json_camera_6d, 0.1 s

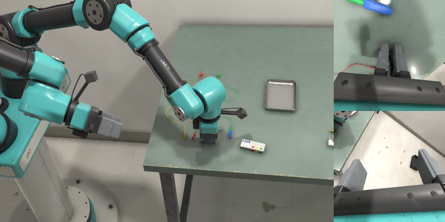R -126 39 1075, 93 32 17, 14 11 -98, 94. L 134 86 1383, 9 71 70, -10 71 -70, 8. Camera 1853, -9 -71 -70
{"right": {"position": [-0.126, 0.039, 1.075], "rotation": [0.333, -0.941, -0.059, 0.141, 0.112, -0.984], "gripper": 0.094}, "left": {"position": [0.134, 0.086, 1.383], "rotation": [0.991, 0.007, -0.136, -0.101, 0.707, -0.700], "gripper": 0.008}}

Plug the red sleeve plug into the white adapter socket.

{"right": {"position": [-0.124, 0.040, 1.076], "rotation": [0.344, -0.935, -0.082, 0.131, 0.134, -0.982], "gripper": 0.094}, "left": {"position": [0.134, 0.082, 1.380], "rotation": [0.991, 0.010, -0.133, -0.101, 0.707, -0.700], "gripper": 0.000}}
